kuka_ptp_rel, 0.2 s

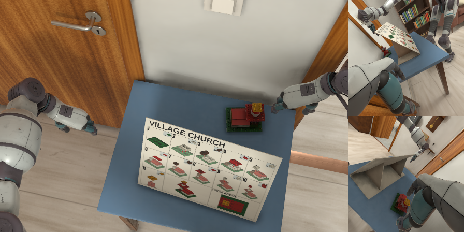R joints 115 78 -77 114 111 -64 -41, 630 -328 226, 6 -2 -100, 30 95 0, 48, tips 23 11 153, 21 105 154, 9 54 93. L joints 124 45 -104 63 134 -84 -103, 810 339 95, 0 0 -100, 40 92 0, 50, tips 21 -10 153, 21 -106 155, 8 -54 93. Torso joints 332. Base. Camera 227 138 1449, 37 -8 -93, -28 -96 -2

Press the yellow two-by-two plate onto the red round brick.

R: PTP_REL {A1 -0.49, A2 1.39, A3 0.50, A4 -0.05, A5 2.31, A6 -1.16, A7 -0.91}
R: GRIP(49.7)
R: SET_thumb({thumb_x -0.6, thumb_y -1.0, thumb_z -0.1})
L: GRIP(49.9)
